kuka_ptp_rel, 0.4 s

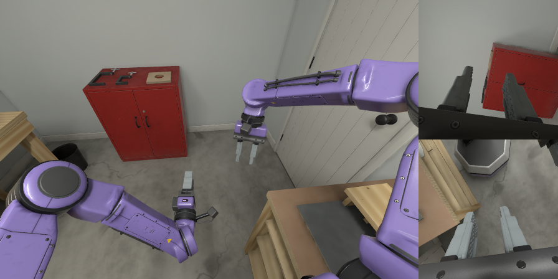R joints 148 30 20 99 3 -90 75, 454 -236 224, -30 18 -94, 50 87 1, 34. L joints 101 -3 41 113 -142 -122 -88, 489 -45 128, 96 -26 2, 2 0 -100, 44. Torso joints 784. Base. Head -15 43. Camera 130 -22 655, 71 -20 -68, -27 -96 0

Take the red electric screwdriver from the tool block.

R: PTP_REL {A1 0.04, A2 0.03, A3 -0.02, A4 0.06, A5 -0.03, A6 0.03, A7 0.00}
L: PTP_REL {A1 -0.01, A2 0.02, A3 0.02, A4 0.04, A5 0.02, A6 -0.08, A7 0.01}
SET_base({forward -15.2, left 0.0, turn_left 0.00})
